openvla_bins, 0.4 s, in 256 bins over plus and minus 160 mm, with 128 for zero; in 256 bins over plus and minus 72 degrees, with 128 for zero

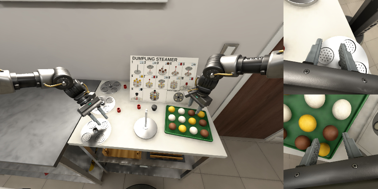R 306 81 658, 0 71 70, -42 -64 65, 50. L -210 136 594, 58 79 21, -57 58 -58, 37. Base. Camera 583, 0 -71 -70

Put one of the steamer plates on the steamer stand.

128 128 128 128 128 128 116 96 131 121 128 128 128 87 128 128 128
